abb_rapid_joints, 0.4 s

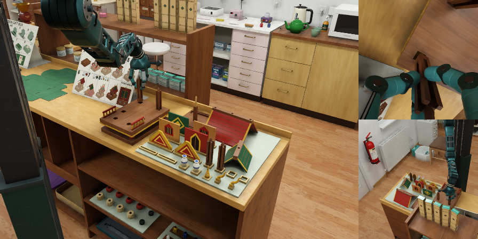R joints -59 46 46 -20 -61 -147, 408 488 1014, -4 -3 -100, -86 -51 5, 11, tips 0 -6 151, 16 9 151, -14 8 152. Torso joints 845. Base. Camera 5 -866 1627, 36 79 -50, 91 -40 2
MoveAbsJ [-59.1,46.5,46.3,-19.7,-60.5,-146.9], vmax, fine, tool0;
g_MoveTo 10.6;
Set_thumb [0.0,-5.9,150.9];
Set_index [15.9,9.2,151.5];
Set_middle [-14.3,8.2,151.9];
Set_torso [845.0];
Set_base [0.0,0.0,0.0];

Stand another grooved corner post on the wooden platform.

MoveAbsJ [-58.9,46.3,46.1,-19.6,-59.4,-146.9], vmax, fine, tool0;
g_MoveTo 0.0;
Set_thumb [0.0,0.8,147.3];
Set_index [3.0,3.2,144.7];
Set_middle [-1.4,-0.7,144.7];
